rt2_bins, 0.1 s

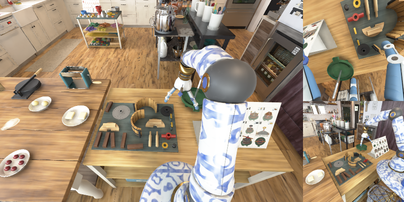R 535 0 260, 0 0 -100, 74 67 0, 142, tips 0 -112 126, 71 41 147, -71 41 147. Base. Camera 19 153 796, 68 1 -74, 2 -100 0

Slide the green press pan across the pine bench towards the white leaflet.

0 130 128 109 128 128 128 0 128 128 128 128 128 128 128 128 128 128 128 128
